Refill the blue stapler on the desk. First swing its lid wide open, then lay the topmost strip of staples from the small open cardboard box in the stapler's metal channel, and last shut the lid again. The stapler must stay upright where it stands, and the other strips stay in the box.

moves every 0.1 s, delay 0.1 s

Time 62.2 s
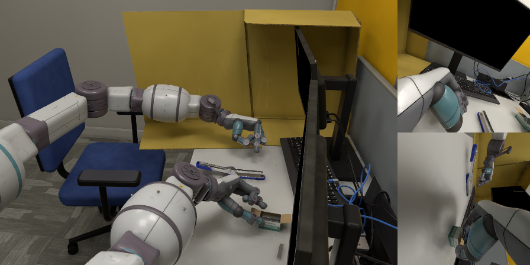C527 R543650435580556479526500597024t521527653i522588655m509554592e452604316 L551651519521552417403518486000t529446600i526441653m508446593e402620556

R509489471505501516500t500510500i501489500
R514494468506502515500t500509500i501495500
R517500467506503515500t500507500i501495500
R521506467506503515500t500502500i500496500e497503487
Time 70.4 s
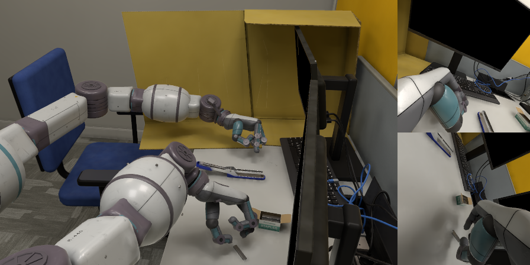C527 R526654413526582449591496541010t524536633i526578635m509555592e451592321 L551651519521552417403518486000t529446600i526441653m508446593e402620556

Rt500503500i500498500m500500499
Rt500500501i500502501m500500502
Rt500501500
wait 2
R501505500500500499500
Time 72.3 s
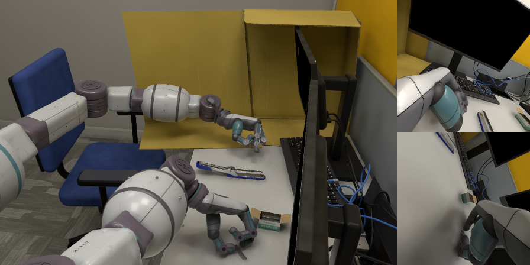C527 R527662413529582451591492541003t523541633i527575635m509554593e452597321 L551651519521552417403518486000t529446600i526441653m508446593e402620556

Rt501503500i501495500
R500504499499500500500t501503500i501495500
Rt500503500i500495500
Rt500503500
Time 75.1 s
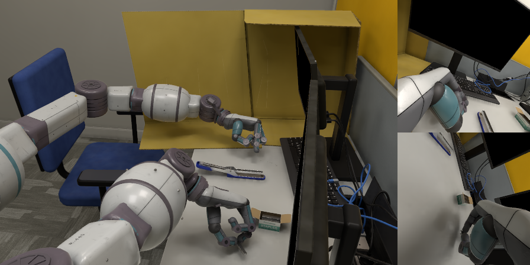C527 R527657412529582450591492541000t524546633i527569636m509555584e451594321 L551651519521552417403518486000t529446600i526441653m508446593e403620556

R500504500
R500507500t501503499i501497498
R500509500
R500509500m500500499
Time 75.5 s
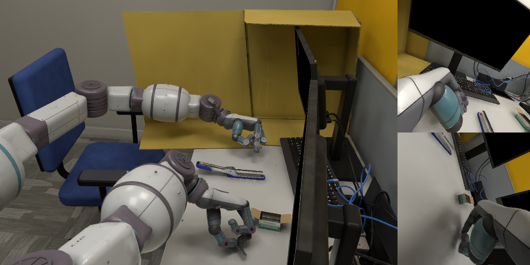C527 R527660412529582450591492541000t524546633i528569636m509555584e451595321 L551651519521552417403518486000t529446600i526441653m508446593e403620556

R500508500t500503499
R500506500
R500503500
R500502500t500502499
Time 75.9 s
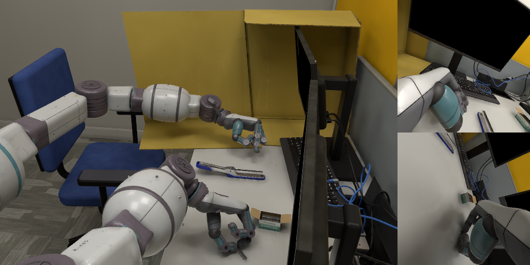C527 R527662412529582450591492541000t524546634i528569635m509555583e452596321 L551651519521552417403518486000t529446600i526441653m508446593e403620556

Rt500501500i500499500
Rt501500500i500501500
Rt501499500
Ri500502500
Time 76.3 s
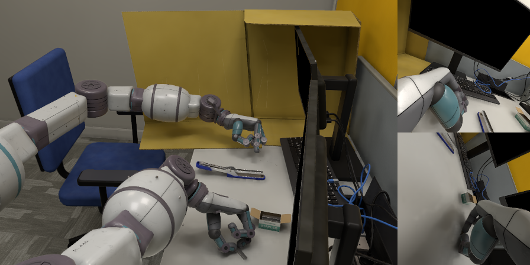C527 R527662412529582450591492541000t524546634i528569635m509555583e452597321 L551651519521552417403518486000t529446600i526441653m508446593e403620556

Rt500498500
Rt500496500i499504501
Rt500492500i499509501m500500503
Rt500490499i498511500m500499506
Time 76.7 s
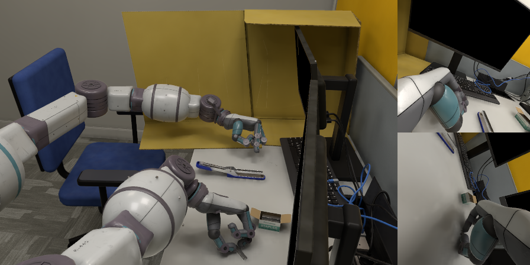C527 R527662412529582450591492541002t524542633i527573635m509555584e452597321 L551651519521552417403518486000t529446600i526441653m508446593e403620556

Rt500491500i498510499m500500507
Rt500493500i499503500m500500506
Rt500498500i500498500
hold
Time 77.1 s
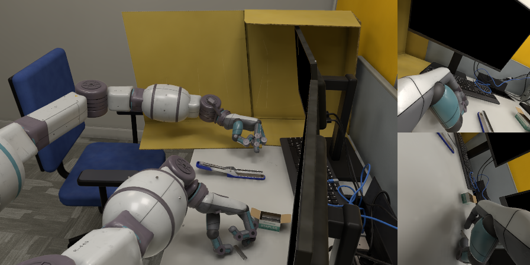C527 R527662412529582450591492541014t524533633i526580635m509554592e452597321 L551651519521552417403518486000t529446600i526441653m508446593e403620556

Rt500502500m500500501
Rt500503500
Rt500503500
hold
hold
Rt500501500
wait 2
R501498498500500499500
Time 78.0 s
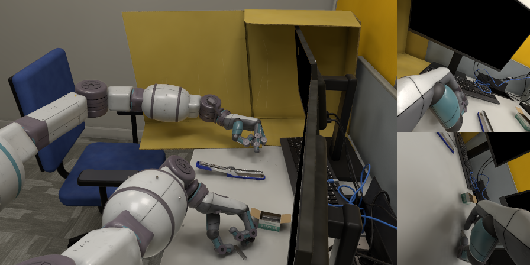C527 R527662412529582450591492541009t524537633i526579635m509554593e452597321 L551651519521552417403518486000t529446600i526441653m508446593e403620556

R502496496499500498500
R504496492498500498500
R505498489496501497500
R505500488496501497500e498493498
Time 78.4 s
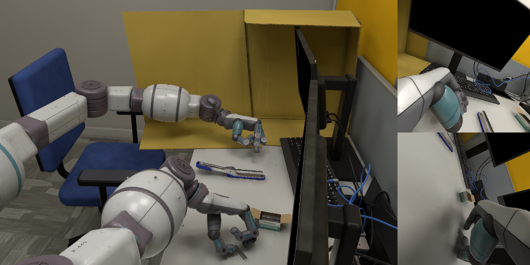C527 R529661409532579447591491540009t524537633i526579635m509554593e451596320 L551651519521552417403518486000t529446600i526441653m508446593e402620556

R504502489497500497500
R504503491498500498500
R503505493
R502504496499500500500
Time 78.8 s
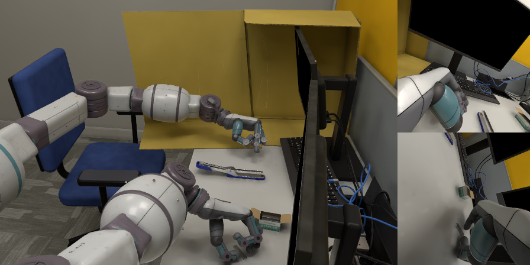C527 R530662405533577445591489540009t524538633i526579635m509554593e451595319 L551651519521552417403518486000t529446600i526441653m508446593e402620556

R501504498
hold
Rt501500501
Ri500499500
Rt501503501i501495500
hold
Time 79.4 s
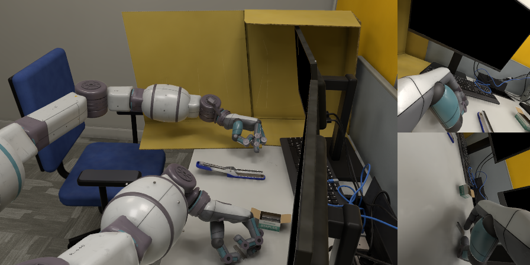C527 R530662405533576445591490541007t523538632i526578635m509554593e451595318 L551651519521552417403518486000t529446600i526441653m508446593e402620556

Rt501503501i501495500
Rt501503500i500495500
hold
Rt500503500i500495500
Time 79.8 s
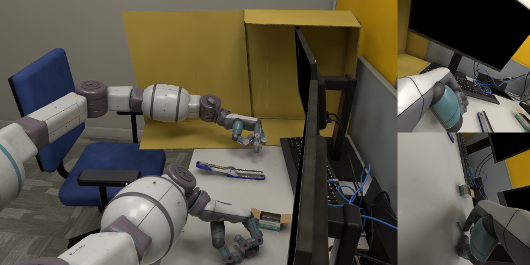C527 R530662405534576445591490541001t524542633i527572635m509554593e451595318 L551651519521552417403518486000t529446600i526441653m508446593e402620556

Rt500503500i500495500
Rt500503500
Rt500504500i500495500
Rt500504500
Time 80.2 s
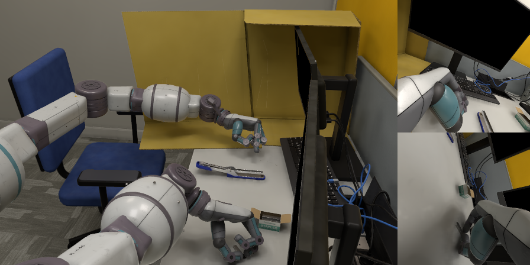C527 R531662405534576445591489541000t524545633i527569635m509554593e451595318 L551651519521552417403518486000t529446600i526441653m508446593e402620556

Rt501500500i500499500
Rt501502498i501497498m500500498
Rm500499496
Rt501503498i501496498
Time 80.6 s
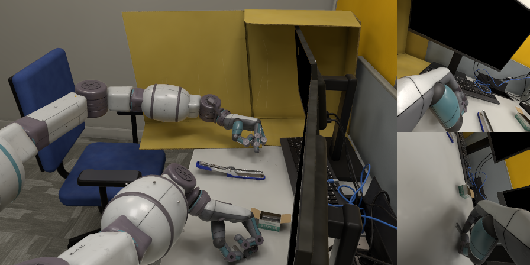C527 R531662405534576445591489541000t524545633i528569635m509554591e451595318 L551651519521552417403518486000t529446600i526441653m508446593e403620556

Rm500500496
Rm500500496
Rm500500496
Rm500500496
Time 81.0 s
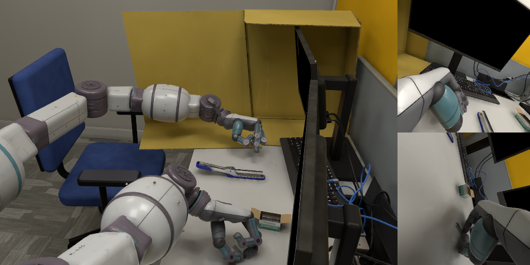C527 R531662405534576445591489541000t524545633i528569635m509554586e451595318 L551651519521552417403518486000t529446600i526441653m508446593e402620556

hold
R499502500m500501497
R499499500
R500496500
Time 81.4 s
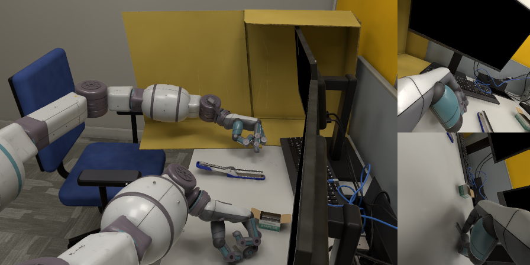C527 R530662405533576445591490541000t524545633i528568635m509555582e451595318 L551651519521552417403518486000t529446600i526441653m508446593e402620556

R500492500t500503499i500497499e500501498
R500490500t500502499m500500501e501506497
R500490500m500500502e502510498
R501492500e501506498
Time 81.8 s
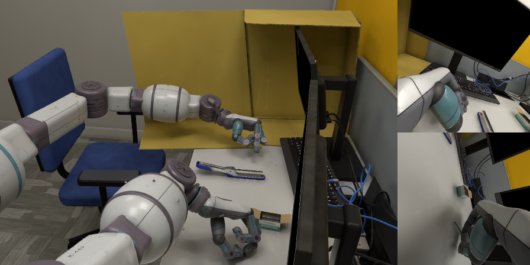C527 R530658405533576445591490541000t524545633i527568635m509555583e451597317 L551651519521552417403518486000t529446600i526441653m508446593e402620556

Rm500500502e501504500
hold
hold
hold
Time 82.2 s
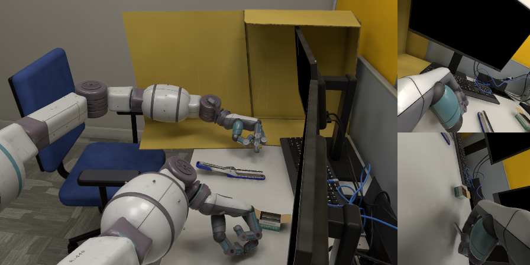C527 R531657405533576445591490541000t524545633i527568635m509555584e451598317 L551651519521552417403518486000t529446600i526441653m508446593e402620556

R499496500
R499492500500499499500
R500487500500498499500
R500484501499497499500
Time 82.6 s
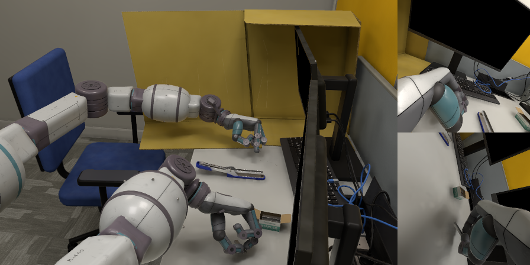C527 R530655405535576445590489542000t524545633i527568635m509555584e451597316 L551651519521552417403518486000t529446600i526441653m508446593e402620556

R501482505499496499500
R501483512499495499500e498489504
R502486520499493498500e499490509
R503489528499491497500e501494514
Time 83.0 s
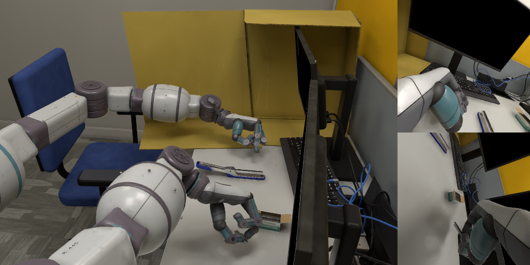C527 R531648409540574446587488548000t524545633i527568635m509555584e450593318 L551651519521552417403518486000t529446600i526441653m508446593e402620556

R504492535499489497500e502497517
R505495538499489497500e503500520
R505495541499488497500e503501521
R504496542499488497500e506514521
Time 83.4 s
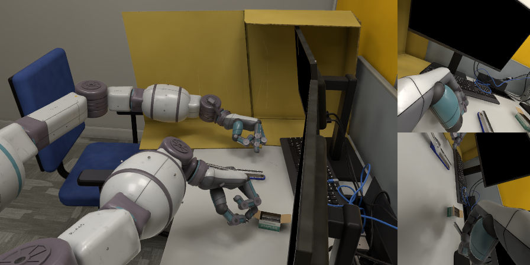C527 R534645427552571453577486563000t524545633i527568635m509555584e451592326 L551651519521552417403518486000t529446600i526441653m508446593e403620556

R505496542499488496500e508527518
R506498540499488496500e509536517
R507498539498487496500t500503499e506527516
R507498540498486496500i501497498m500500499e503514518
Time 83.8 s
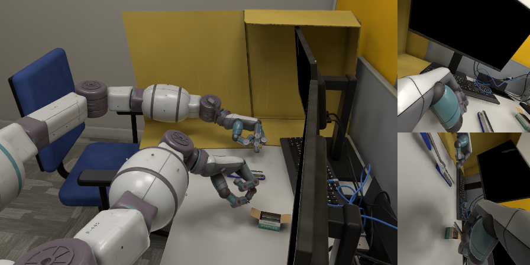C527 R537643443562568460565485575000t524546633i527568635m509555584e455603334 L552651519521552417403518486000t529446600i526441653m508446593e402620556

R508498540499486496500m500500498e502506521
R510500539499486496500m500500497e501505520
R513502538499485496500e501506519
R513502539499485495500e500505520
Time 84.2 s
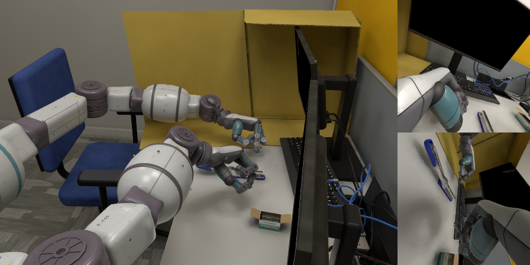C527 R541643457571564470551484585000t524545633i528568635m509555582e455605342 L552651519521552417403518486000t529446600i526441653m508446593e402620556

R512502539499485495500
R511501539498485496500
R512502537498485496500e501520522
R513502535499487496500e500522521
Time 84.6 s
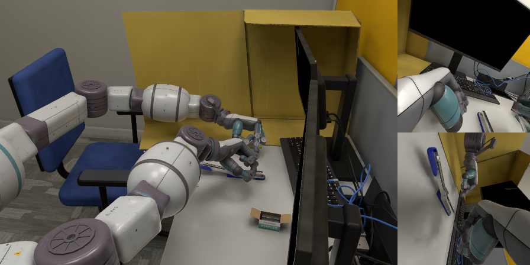C527 R547643473579559483532485593000t524547632i528566634m509555581e455608352 L551651519521552417403518486000t529446600i526441653m508446593e402620556

R512505532500488497500m500501499
R510504529500490497500t500502500i500499500
R508505525500492498500
R507507522500494498500
